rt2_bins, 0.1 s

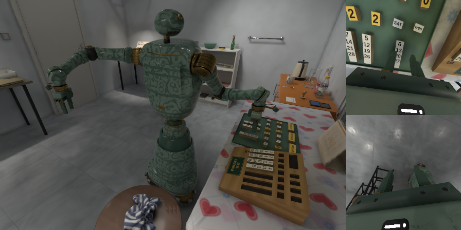R 531 -413 924, 0 0 -100, -81 -58 0, 55. L -35 540 832, 0 8 -100, 100 4 0, 36. Base. Camera 899 615 1369, -72 -50 -48, -57 82 -1

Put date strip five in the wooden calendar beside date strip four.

0 128 128 128 128 128 128 126 109 123 127 125 128 128 172 128 128 128
